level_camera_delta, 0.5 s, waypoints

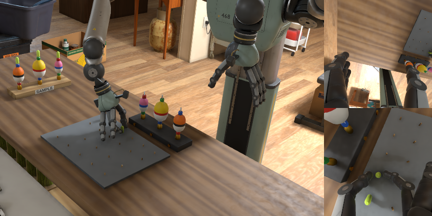R -88 812 1372, 47 87 -17, -34 0 -94, 23, tips 0 -21 145, 23 103 129, 0 19 147, -23 102 129. L 249 498 1084, 0 100 0, -82 0 57, 126, tips 0 76 145, 23 -74 147, 0 -74 147, -23 -74 147. Base. Camera 844, 4 46 88, 100 -8 0

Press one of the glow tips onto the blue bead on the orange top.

R500501500500500500486t500508500i500500500m500492500r500499500 L500500500 B500500500
